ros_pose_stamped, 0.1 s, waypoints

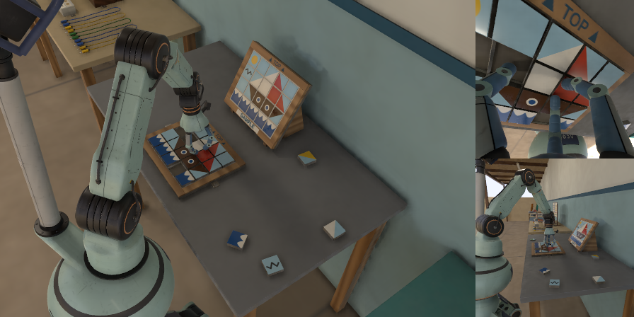R 416 120 41, -6 -16 -99, -34 -92 17, 60, tips 0 -72 145, 18 11 146, -18 11 147. Base. Camera -298 -577 1074, 54 40 -74, 60 -80 1
pose: {position: {x: 0.4156, y: 0.1204, z: 0.0408}, orientation: {x: 0.981, y: -0.177, z: -0.014, w: 0.084}}
gripper: {position: 0.0601}
thumb: {thumb_x: 0.0000, thumb_y: -0.0724, thumb_z: 0.1449}
index: {index_x: 0.0178, index_y: 0.0107, index_z: 0.1461}
middle: {middle_x: -0.0179, middle_y: 0.0110, middle_z: 0.1466}
base: {forward: 0.0000, left: 0.0000, turn_left: 0.000}

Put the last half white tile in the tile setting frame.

pose: {position: {x: 0.4157, y: 0.1203, z: 0.0418}, orientation: {x: 0.981, y: -0.177, z: -0.011, w: 0.083}}
gripper: {position: 0.0505}
thumb: {thumb_x: 0.0000, thumb_y: -0.0647, thumb_z: 0.1465}
index: {index_x: 0.0160, index_y: 0.0092, index_z: 0.1461}
middle: {middle_x: -0.0161, middle_y: 0.0096, middle_z: 0.1466}
base: {forward: 0.0001, left: -0.0004, turn_left: 0.001}
